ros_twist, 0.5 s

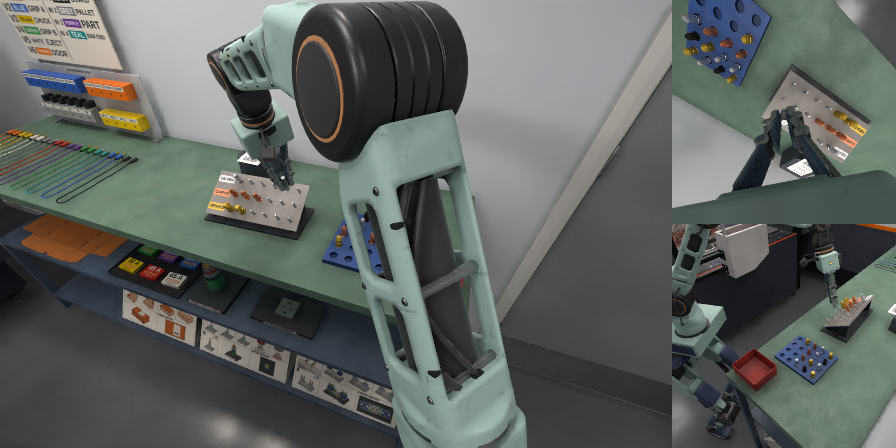R 619 154 167, 30 -15 -94, -35 90 -26, 12. Base. Camera 3 123 562, 74 -11 -66, -15 -99 0

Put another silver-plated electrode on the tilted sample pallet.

twist: {linear: {x: 0.118, y: 0.174, z: -0.003}, angular: {x: -0.18, y: -0.31, z: 0.12}}
gripper: {position: 0.000}
cmd_vel: {linear: {x: 0.000, y: 0.000}, angular: {z: 0.000}}
